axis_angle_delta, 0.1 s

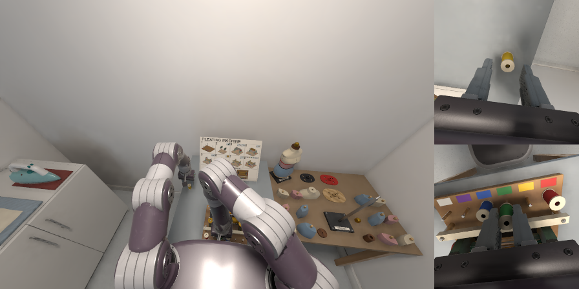R 234 10 75, 0 0 -100, 0 100 0, 21. L 517 245 68, -1 0 -100, 0 100 0, 43. Base. Camera 25 10 916, 72 7 -69, 10 -100 0

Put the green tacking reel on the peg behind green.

right position: 0.0 0.0 -0.6; gripper: 1.0
